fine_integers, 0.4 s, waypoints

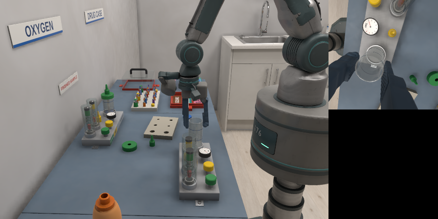R 442 -33 132, -1 0 -100, 94 -33 -1, 48. Base. Camera 722 763 549, -22 -89 -40, -97 24 -2
44180,-3309,13186,-25556,-18122,127,4840,0,0,0

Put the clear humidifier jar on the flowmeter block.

44107,-3349,12081,-25552,-18122,125,4516,-1,7,3
